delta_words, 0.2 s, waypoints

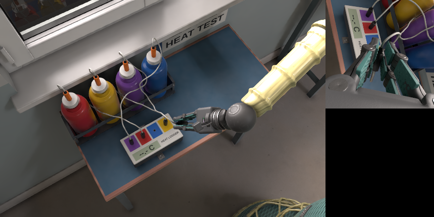R 63 1002 388, -69 69 20, -4 -31 95, 15. Base. Camera 1195, 0 92 40, 100 0 0

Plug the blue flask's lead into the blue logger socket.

R left 12 down 5 near 10 tipnear 4 cw 8 tipleft 9 close 15 B500500500
